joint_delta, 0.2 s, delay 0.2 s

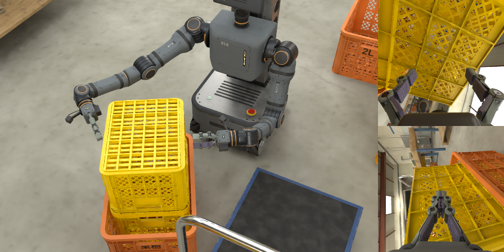R joints 63 28 34 89 -79 -163, 746 -312 462, 59 78 -20, -19 -11 -97, 0. L joints 17 4 106 74 -63 61, 594 38 450, 53 -85 -2, 34 20 92, 106. Torso joints 59. Camera 1567 605 1737, -59 -35 -73, -47 88 -4

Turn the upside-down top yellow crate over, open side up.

R501496496498503497500 L503497490500501493500
